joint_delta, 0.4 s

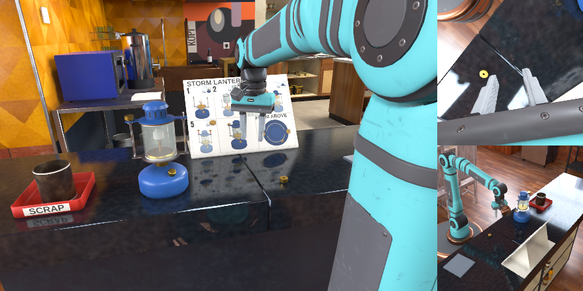R joints 23 -9 110 1 80 30, 520 -192 954, 0 1 -100, 80 60 1, 38. Camera -83 282 1224, 80 -48 -36, -53 -85 -3

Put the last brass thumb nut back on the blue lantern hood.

R596509567495421152500
